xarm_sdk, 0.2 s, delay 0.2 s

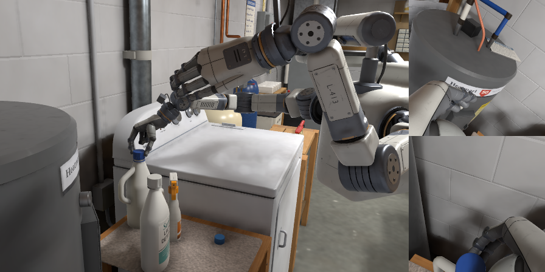R 566 -405 274, 29 33 -90, 74 -67 0, 31, tips 17 23 124, 23 69 125, 6 68 125, -10 43 56, -22 42 51. L 534 88 587, -6 -89 -45, -99 0 13, 96, tips 15 12 123, 21 -106 124, 4 -106 125, -13 -107 122, -28 -104 102. Camera 776 693 664, -36 -89 -29, -93 37 3
right.set_servo_cartesian([566.3, -404.7, 274.1, -179.7, -26.1, 47.6])
right.set_gripper_position(273)
right.move_thumb(16.9, 22.8, 124.3)
right.move_index(23.2, 69.3, 125.4)
right.move_middle(5.9, 67.9, 124.8)
right.move_ring(-10.1, 43.1, 55.7)
right.move_little(-21.8, 41.5, 50.9)
left.set_servo_cartesian([533.9, 87.8, 586.8, 163.9, -61.9, -75.9])
left.set_gripper_position(850)
left.move_thumb(15.0, 12.0, 123.1)
left.move_index(21.1, -105.6, 124.2)
left.move_middle(4.0, -106.2, 125.3)
left.move_ring(-12.6, -106.9, 121.5)
left.move_little(-28.1, -104.4, 102.2)

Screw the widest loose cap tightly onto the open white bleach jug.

right.set_servo_cartesian([565.2, -403.5, 265.0, -178.8, -25.1, 21.5])
right.set_gripper_position(139)
right.move_thumb(19.9, 66.7, 104.3)
right.move_index(20.2, 44.7, 116.9)
right.move_middle(5.2, 47.6, 116.4)
right.move_ring(-10.1, 42.8, 55.6)
right.move_little(-21.4, 41.5, 50.9)
left.set_servo_cartesian([535.2, 87.2, 586.4, 163.8, -61.8, -75.8])
